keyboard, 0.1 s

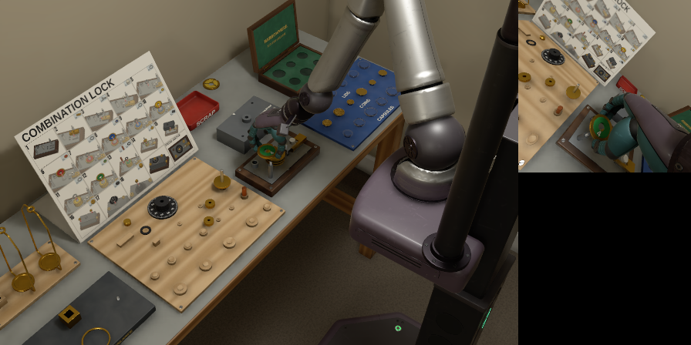R 26 1173 1233, -1 100 -1, -86 0 51, 45, tips 16 15 124, 24 76 125, 6 75 125, -10 42 56, -22 41 51. Base. Camera 1272, 0 71 70, 100 0 0

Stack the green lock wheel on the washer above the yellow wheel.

> d5 f5 w9 x15
